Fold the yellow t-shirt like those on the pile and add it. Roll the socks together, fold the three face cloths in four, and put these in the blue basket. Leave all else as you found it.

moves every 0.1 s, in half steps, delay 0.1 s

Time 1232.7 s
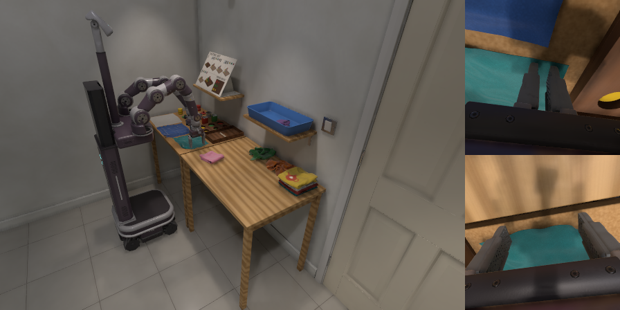C531 R440733675500600500416500446094e416611661 L427738738513597480585500553014e377631733

hold
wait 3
R498498502
hold
hold
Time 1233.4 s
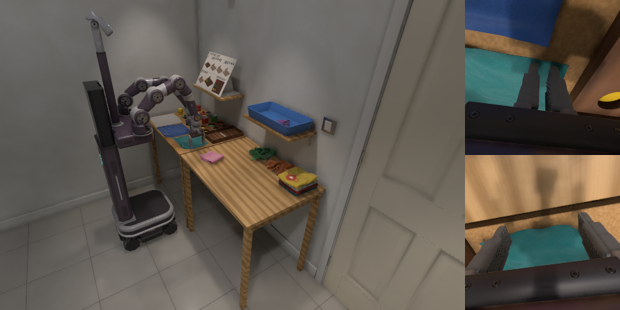C531 R440732675500600500416500446094e416611661 L427738738513597480585500553014e377631733

hold
R494496501502506500500
R488490501502512498500
R482484504502522498500
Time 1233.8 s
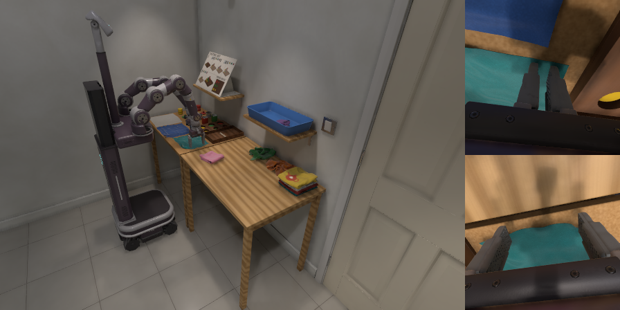C531 R439732676500600501414500449094e415611661 L427738738513597480585500553014e377631733

R477480508502530498500
R473478511504534498500
R473480511504534498500
R473482511504534498500
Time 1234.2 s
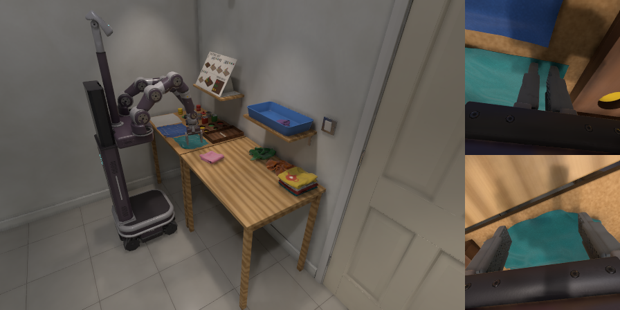C531 R435728677503600502405503470094e411607661 L427738738513597480585500553014e377631733

R473484513504534498500
R473488513504534500500
R475492515504534500500
R475496515504536500500
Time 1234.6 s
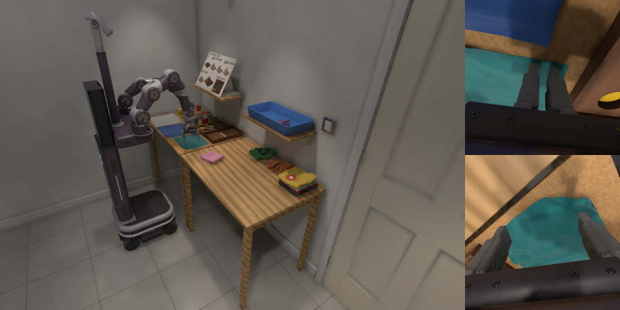C531 R429725680505600504400505496094e407603662 L427738738513597480585500553014e377631733

R474498517504534500500
R473498515504534502500
R474498517506534501500
R474500517506534501500
